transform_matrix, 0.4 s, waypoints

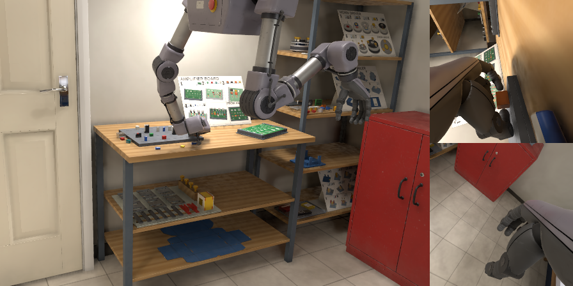R 313 -288 283, -21 -5 -98, 98 0 -21, 60, tips 15 9 125, 24 84 126, 5 84 125, -14 85 122, -36 84 110. L 198 556 25, -3 86 -52, -98 -13 -17, 20, tips 15 -22 108, 23 -71 110, 5 -43 74, -11 -40 66, -27 -37 59. Base. Camera -774 -1264 564, 49 83 -27, 87 -50 6
right matrix: -0.010 0.978 -0.208 0.313 0.999 -0.001 -0.054 -0.288 -0.053 -0.208 -0.977 0.283; gripper: 0.060; thumb: 0.015 0.009 0.125; index: 0.024 0.084 0.126; middle: 0.005 0.084 0.125; ring: -0.014 0.085 0.122; little: -0.036 0.084 0.110
left matrix: 0.218 -0.976 -0.026 0.198 -0.500 -0.134 0.856 0.556 -0.838 -0.173 -0.517 0.025; gripper: 0.020; thumb: 0.015 -0.022 0.108; index: 0.023 -0.071 0.110; middle: 0.005 -0.043 0.074; ring: -0.011 -0.040 0.066; little: -0.027 -0.037 0.059
base: 0.000 0.000 0.000

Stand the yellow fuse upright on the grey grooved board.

right matrix: -0.010 0.978 -0.207 0.313 0.999 -0.001 -0.053 -0.287 -0.052 -0.207 -0.977 0.283; thumb: 0.015 0.010 0.124; ring: -0.015 0.086 0.122
left matrix: 0.217 -0.976 -0.026 0.196 -0.500 -0.134 0.855 0.546 -0.838 -0.173 -0.518 0.065; gripper: 0.018; thumb: 0.016 -0.024 0.108; index: 0.023 -0.068 0.109; middle: 0.005 -0.043 0.073
base: -0.001 0.000 0.000
